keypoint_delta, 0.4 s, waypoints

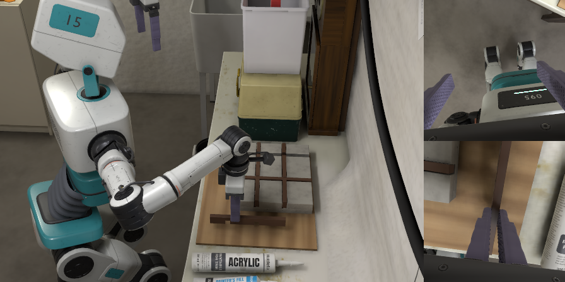R 39 1130 1097, 0 100 0, -7 0 -100, 11. L -220 861 1623, 0 100 0, 43 0 -90, 128. Base. Camera 2055, -1 62 78, 100 2 0

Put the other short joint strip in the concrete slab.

R519458552500500490502500512 L500500500 B500500500
